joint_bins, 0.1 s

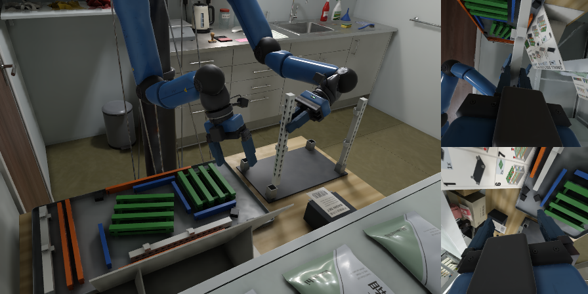R joints 5 11 109 8 -98 76, 567 -234 246, 40 9 -91, -90 -18 -41, 94. L joints -7 38 58 61 -101 87, 594 -42 294, -25 -83 -49, 95 -32 5, 19. Torso joints 845. Base. Camera 977 -753 730, -56 62 -56, 72 69 5

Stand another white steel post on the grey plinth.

128 128 128 128 128 128 255 127 128 124 126 129 127 1 128 128 128 128
